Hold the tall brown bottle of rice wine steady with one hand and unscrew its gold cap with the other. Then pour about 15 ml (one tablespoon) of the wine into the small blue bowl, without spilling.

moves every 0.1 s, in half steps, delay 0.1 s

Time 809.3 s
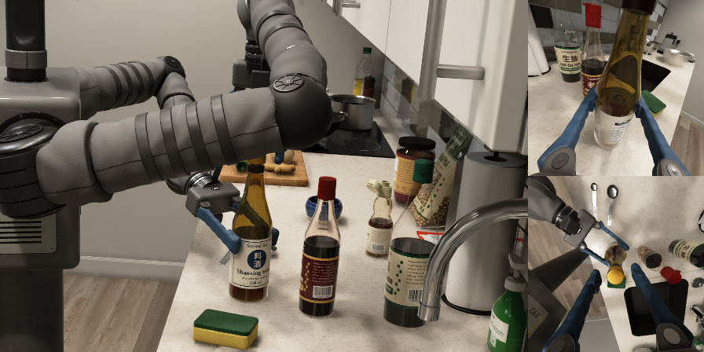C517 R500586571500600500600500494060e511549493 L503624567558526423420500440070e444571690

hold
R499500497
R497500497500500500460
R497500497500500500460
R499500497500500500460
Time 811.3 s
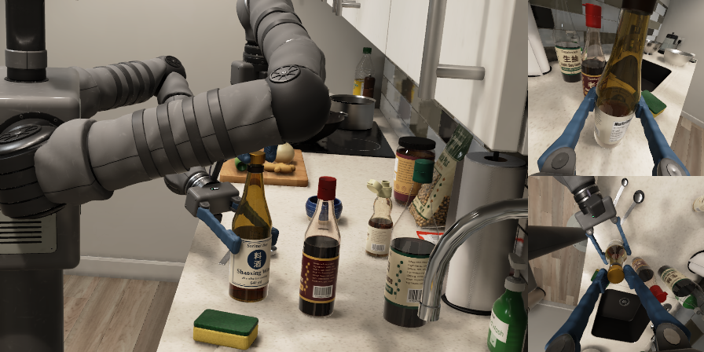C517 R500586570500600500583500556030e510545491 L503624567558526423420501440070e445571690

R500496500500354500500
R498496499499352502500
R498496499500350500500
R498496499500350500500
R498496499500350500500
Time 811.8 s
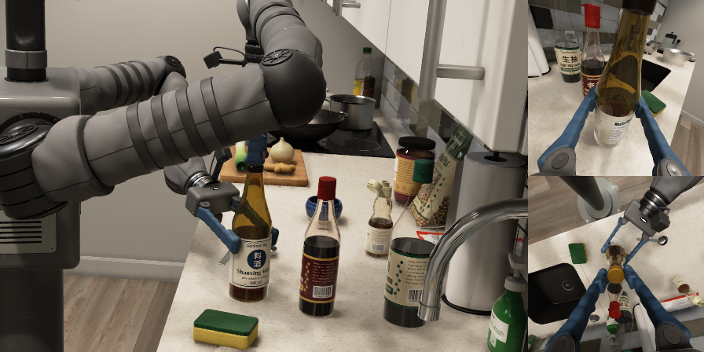C517 R500586570500600500496500600030e508539489 L503624567558526423420501440070e445570690

R498496499500350500500
R498496499499352502500e491480497
R499496497500352500500e492482497
R499496497498352499500e492484497
R499496497500350500500
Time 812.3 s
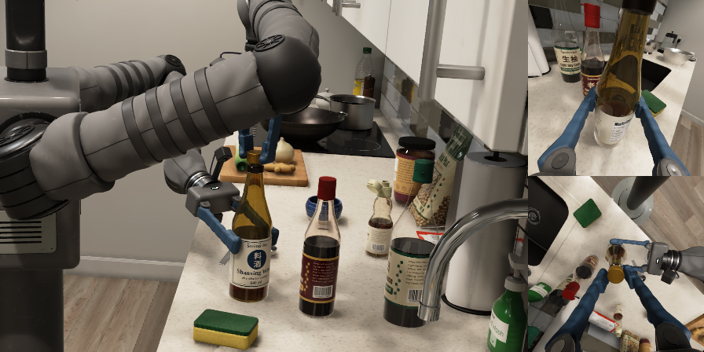C517 R500586571500600501413500549030e506536488 L503624567558527423420501440070e445570690

R499496497498350499500
R499496497498350499500
R499496497498352499500
R499496497498352499500
R501496498499352502500
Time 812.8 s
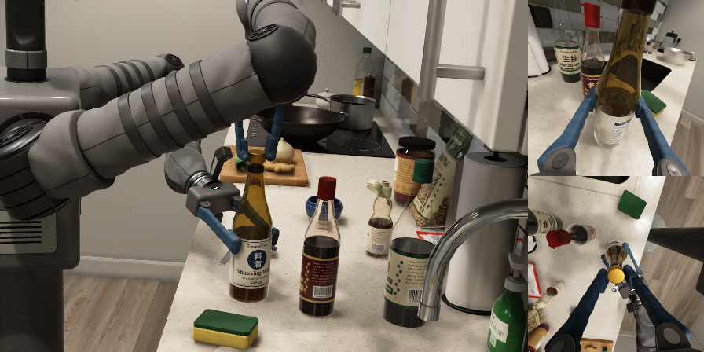C517 R500586570500600500413501451030e504532488 L503624567558527423420501440070e445569690

R501496498499350502500
R501496498500352500500
R501496498500358500500
R501496498498366499500
R500496500498384499500
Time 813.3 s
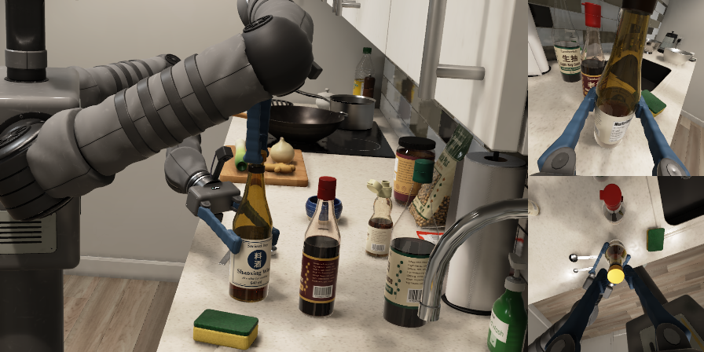C517 R500585570500600500494500400030e502530487 L503624567558527423420500440070e445569690

R500496500498406499500
R500498500500438500500
hold
hold
R500500500500496500500
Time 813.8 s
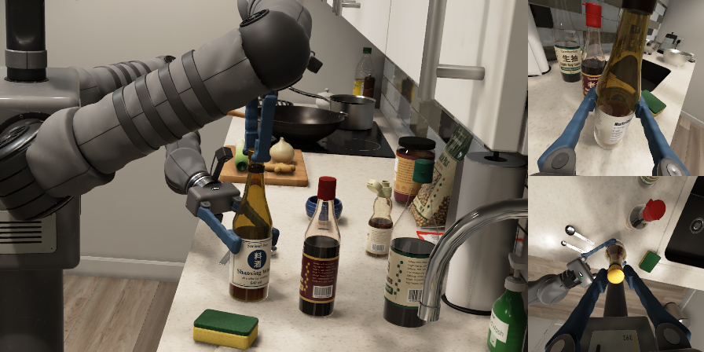C517 R500585570500600500536500407030e502528487 L503624568558526423420500440070e445570690

hold
hold
R500484500
R500466500
R500442500
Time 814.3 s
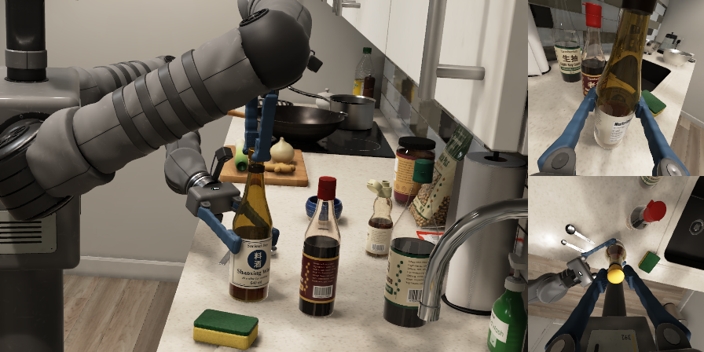C517 R500584570500600500537500407030e502528487 L503624568558526423420500440070e445570690

R498428499 L498496499
R498430499 L500486500
R498440499 L500476500
R500462500 L500466500
L500466500
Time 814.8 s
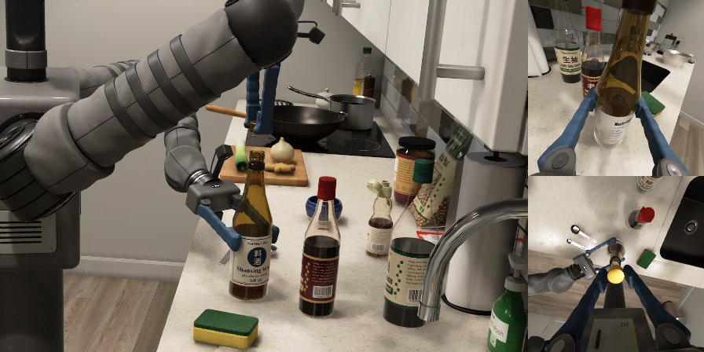C517 R500571570500600500537500407030e497521488 L503622567558526423420500440070e444569690

L500474500
hold
hold
hold
hold
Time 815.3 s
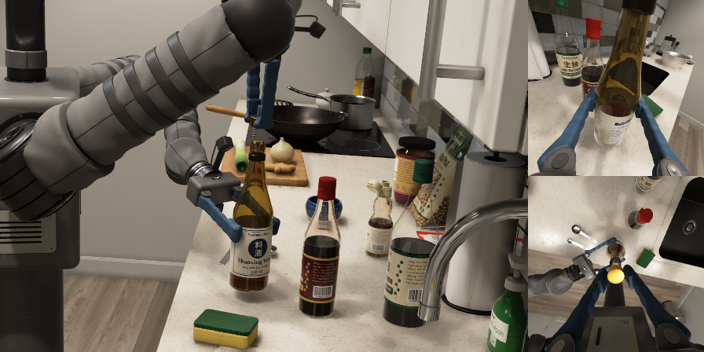C517 R500570570500600500537500407030e496520488 L503619567558526423420500440070e444566690

R495500496500504500500 L502490511
R491498495500512500500 L508484524503498499500
R485496488500520500500 L515472541504494499500
R480494484500530500500 L522464557508492501500
R475494480500538500500 L529454574510488502500
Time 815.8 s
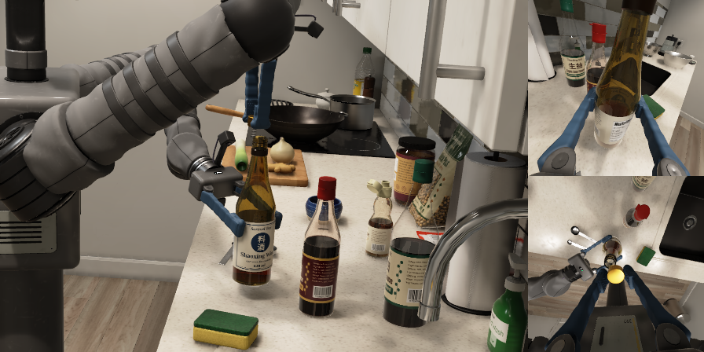C517 R499570569500600500530500405030e496520488 L504616571559527424421501439070e441564692

R470492477500544500500 L535448591512486502500
R466492475500546500500e499504478 L540450608516482502500
R467492473499548502500 L546456621518478502500
R468494476499546502500 L548466626521474501500
R470496477499544502500 L550474626523472502500e437442498
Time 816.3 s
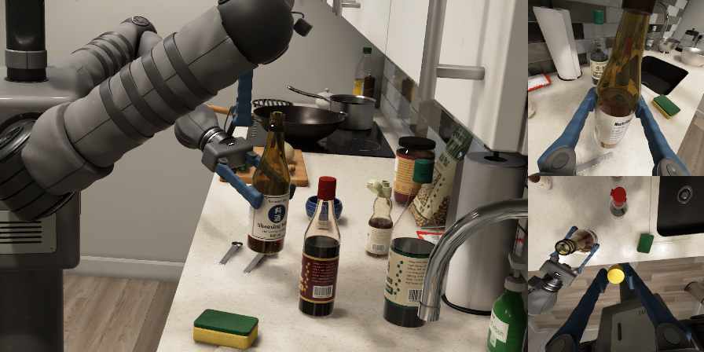C517 R493568565500600500501500400030e496520483 L512608591566535434428506431070e427549695

R470504477500542500500 L548480628525470502500e443470505
R470514477498542499500 L547484630526468503500e447492511
R470530477498544499500 L544486631528468504500e452502510
R468556476499544502500 L542490638530466505500e457508512
R470586477499542502500 L535494644532466505500e460510511
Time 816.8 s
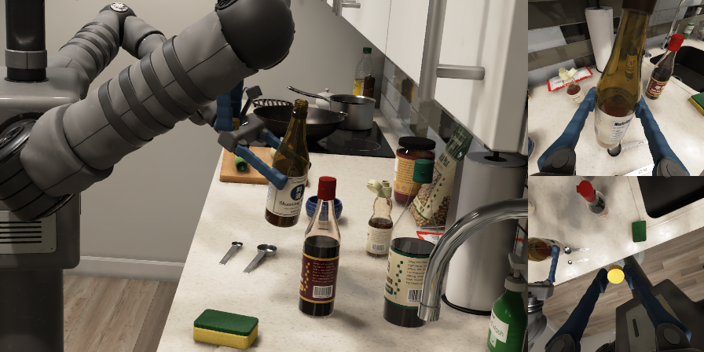C517 R486572560500600500468500405030e496522479 L523604618578547459445520419070e413543696

R475614480499536502500 L526500652534464506500e464518512
R482630485500528500500 L517504653534462506500e467532516
R486638491500518500500 L509508652534460506500e472550520
R491640495502510501500 L500514649534460506500e475562521
R495642496 L492518646536460507500e478568520
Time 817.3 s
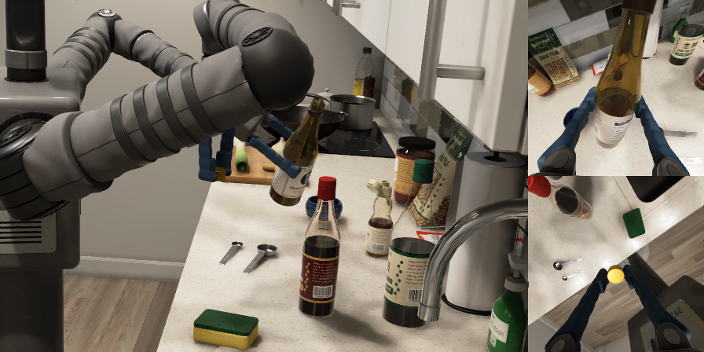C517 R482597557500600499451499413030e504536477 L527605648583555492466538414070e407550700

R496642499 L485522643537460505500e481570519
R498644499 L477524641537460505500e484568515
R498642499 L471526638537460505500e485566512
R498642499 L467528639537460505500e488556509
R498638499 L465528638536460507500
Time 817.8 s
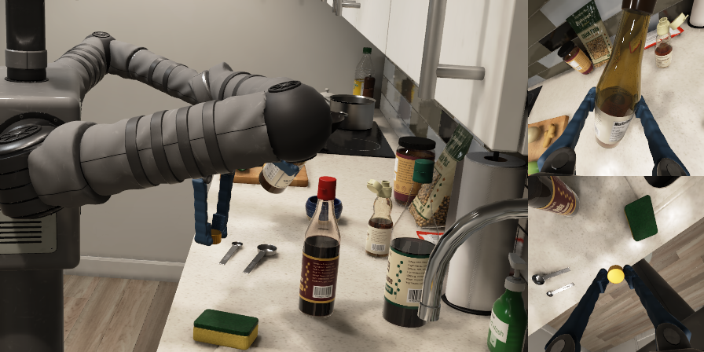C517 R482625557499600500450499413030e511552479 L524611675579556527487557419070e403563703

R498628499 L464528636536460507500
R498612499 L465528634536460507500e506528502
R498588499 L463530631537460505500
R498566499 L465530628536462507500
R501546498 L469530616536464507500
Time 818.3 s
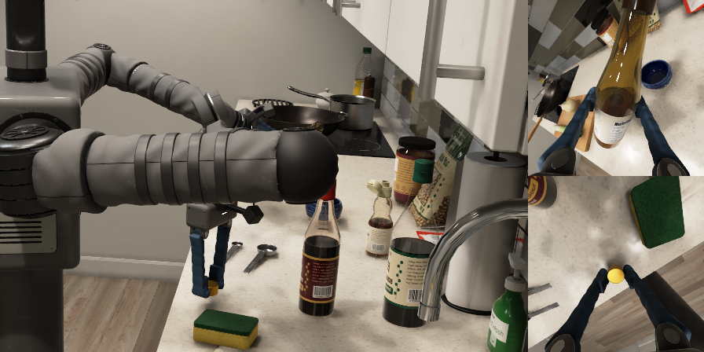C517 R482646557499600500450499413030e513564481 L518617699567549556504573432070e403568704

R501530498 L475530599535470510500
R501518498 L482532574531476513500
R500508500500500500529 L490534552528484516500e544516495
L497532526524490517500
L503530510521496518500
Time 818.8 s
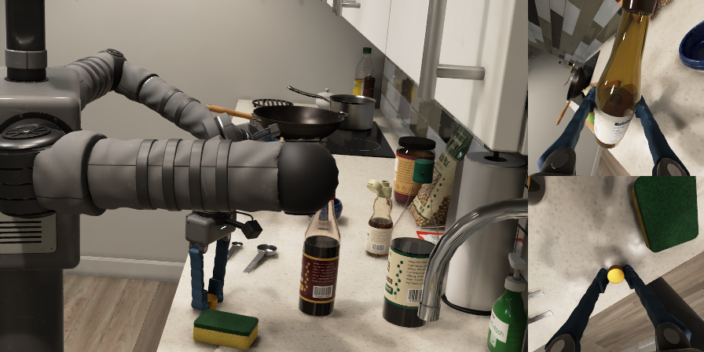C517 R482651557500600500450500413030e514568482 L515624716553539576509586450070e409571703

L504524499517498517500
L504518495515500516500
L501514496514500516500
R500496500 L501510498512500515500
R498480499 L501508498512500515500
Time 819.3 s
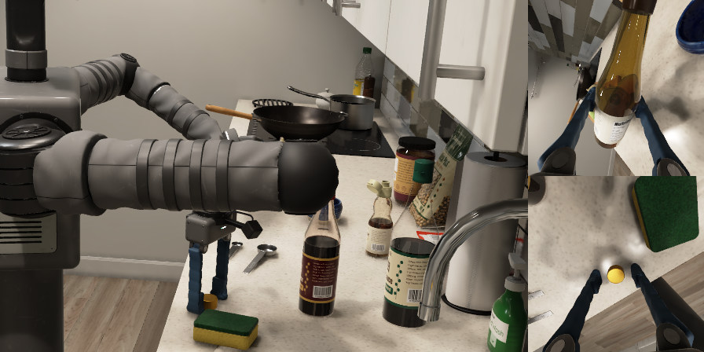C517 R482651557500600500450500413060e514568482 L515629717548536580500592460070e417573702

R501460498 L501506498510500514500
R501432498 L501506498510500514500
R503410492 L500502500510500512500
R506388483 L500502500510500512500
R512378468 L500502500510500512500
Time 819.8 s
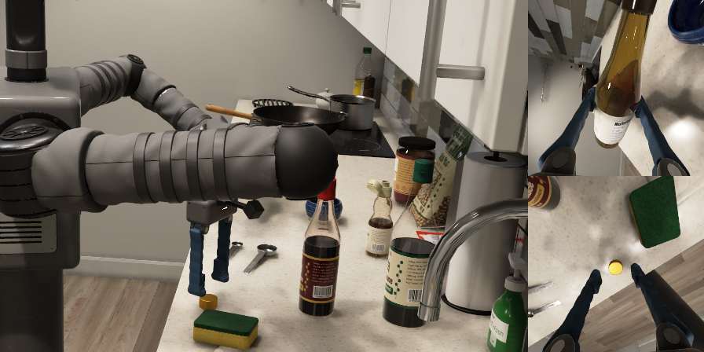C517 R482640556500600500450500413060e513562480 L516631717545534583492594466070e421573701

R518376449 L501502498509500510500
R524382432 L499500497507500509500
R530392415
R533404403
R537418392
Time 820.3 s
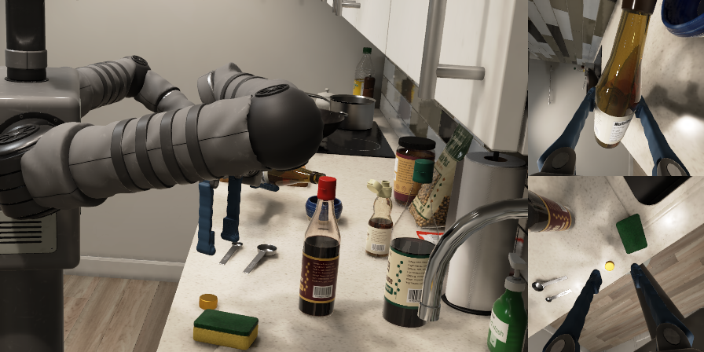C517 R487615543500600501450501413060e503547460 L515631716543532584486595471070e423573700

R541428385
R543434381
R542438383
R538444395 L500498500
R533452410
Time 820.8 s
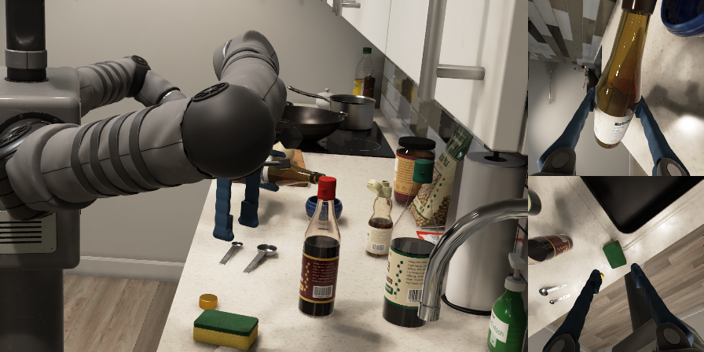C517 R495601520499600501451501413060e488545437 L515631716543532584486595471070e423573700

R525464430
R518476451
R510488472
hold
R502498494
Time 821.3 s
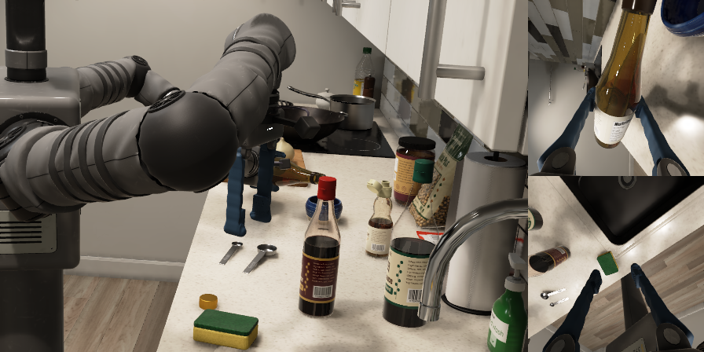C517 R498596511499600501451500413060e481546430 L516631717543532584486595471070e423573700

hold
hold
hold
hold
hold
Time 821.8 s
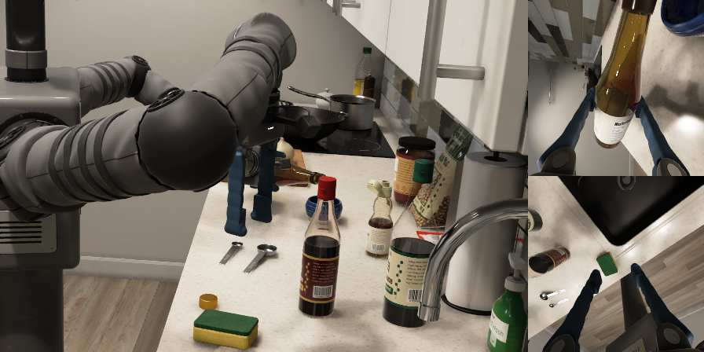C517 R498596510499600500450500413060e481546430 L516631717543532584486595471070e423573700

hold
hold
hold
L500494500502500501500
hold
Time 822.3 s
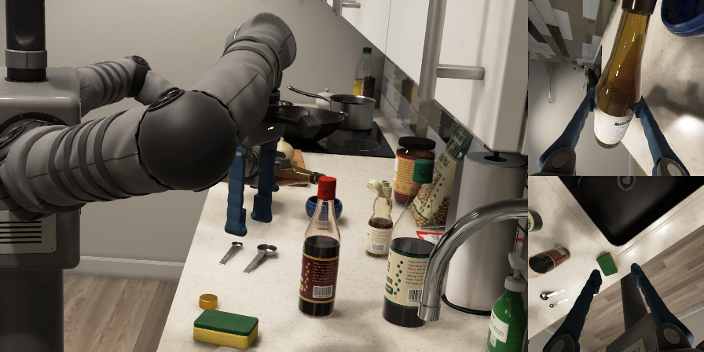C517 R498596510499600500450500413060e481546430 L516631717543532584486595471070e424573700

L500492500503500503500
Le497508501
L498492499503500503500
hold
L498494499
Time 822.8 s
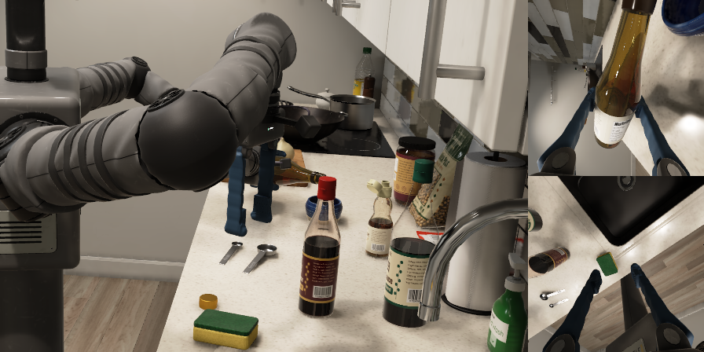C517 R498596510499600500450500413060e481546430 L516631717542532585485595472070e423574700

hold
L500496500501500503500
L500496500
hold
hold
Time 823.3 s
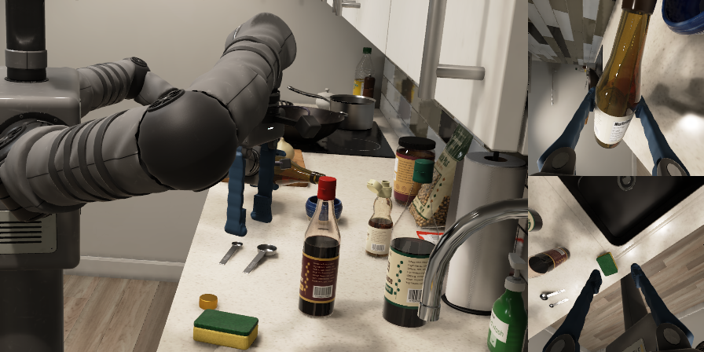C517 R498596510499600500450500413060e481546430 L515630717542532585484595473070e423574700

hold
hold
hold
hold
hold
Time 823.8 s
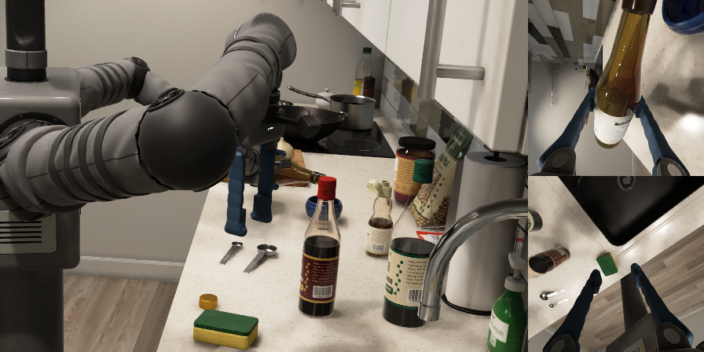C517 R498596510499600500450500413060e481546430 L516630717542532585484595473070e423574700

hold
hold
hold
hold
hold
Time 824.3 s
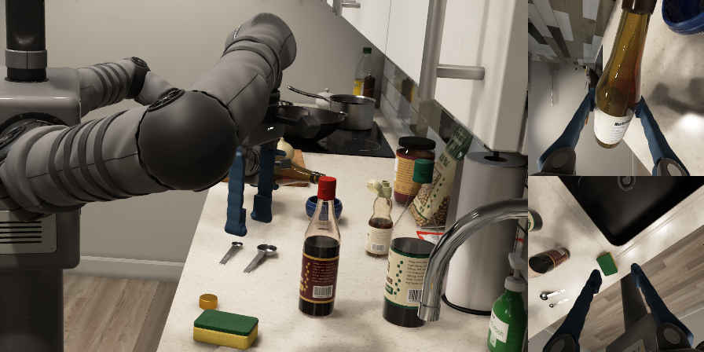C517 R498596510499600500450500413060e481546430 L516630717542532585484595473070e423574700

hold
hold
hold
hold
hold
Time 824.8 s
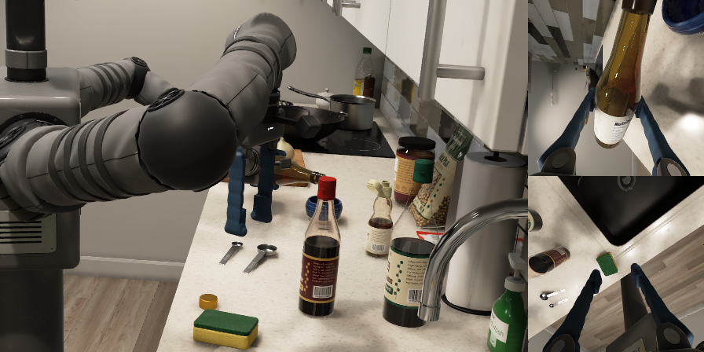C517 R498596510499600500450500413060e481546430 L516630717542532585484595473070e423574700

hold
L498496499502500501500
L498494499
hold
L501494498501500503500
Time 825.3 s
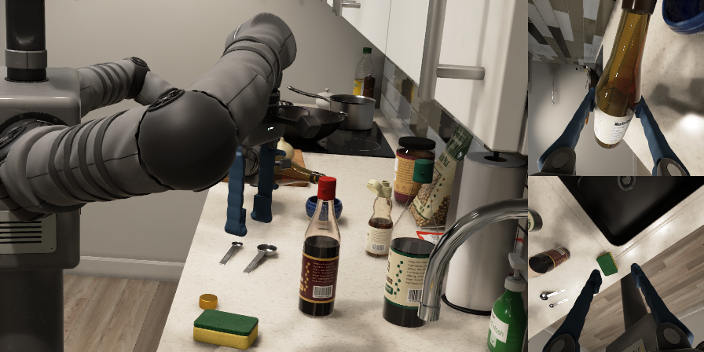C517 R498596510499600500450500413060e481546430 L515630717542531585484595473070e423574700

L501494498503500503500
L501492498
hold
hold
L500494500
